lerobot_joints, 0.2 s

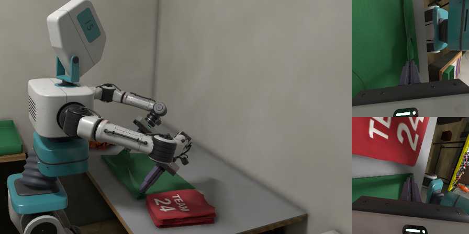R joints 78 44 -93 91 112 -107 -40, 318 -233 37, -67 0 -75, -75 0 67, 3. L joints 85 20 -96 67 120 -109 -40, 393 123 74, -66 -1 -75, -75 0 66, 3. Torso joints 320. Base. Camera -269 -1450 725, 49 83 -27, 87 -49 8
{"right_j1.pos": 77.6, "right_j2.pos": 43.6, "right_j3.pos": -92.9, "right_j4.pos": 91.5, "right_j5.pos": 112.1, "right_j6.pos": -106.6, "right_j7.pos": -39.7, "right_grip.pos": 2, "left_j1.pos": 85.1, "left_j2.pos": 19.9, "left_j3.pos": -96.2, "left_j4.pos": 66.7, "left_j5.pos": 119.8, "left_j6.pos": -108.7, "left_j7.pos": -40.0, "left_grip.pos": 3, "t1.pos": 319.6, "forward.pos": 0.0, "left.pos": 0.0, "turn_left.pos": 0.0}

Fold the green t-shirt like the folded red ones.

{"right_j1.pos": 78.5, "right_j2.pos": 41.7, "right_j3.pos": -96.0, "right_j4.pos": 87.6, "right_j5.pos": 114.2, "right_j6.pos": -106.8, "right_j7.pos": -42.0, "right_grip.pos": 1, "left_j1.pos": 83.0, "left_j2.pos": 16.0, "left_j3.pos": -97.1, "left_j4.pos": 58.0, "left_j5.pos": 118.7, "left_j6.pos": -110.8, "left_j7.pos": -44.6, "left_grip.pos": 1, "t1.pos": 318.8, "forward.pos": -0.1, "left.pos": 0.0, "turn_left.pos": 0.0}
